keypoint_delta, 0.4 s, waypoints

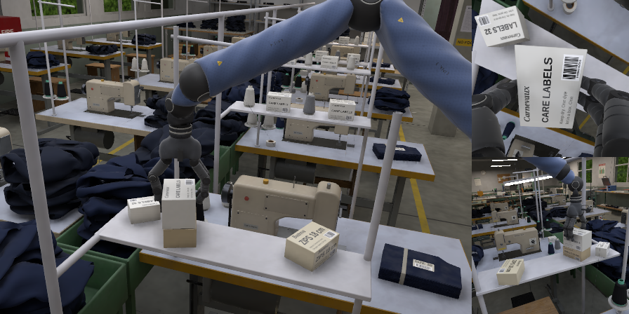R -129 537 1010, -1 100 0, 99 1 11, 91, tips 0 -61 177, 15 53 178, -15 53 178. Camera 670, 2 38 92, 100 -5 0

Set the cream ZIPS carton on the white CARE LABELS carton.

R502480500484499499515500501t500495500i500510500m500510500
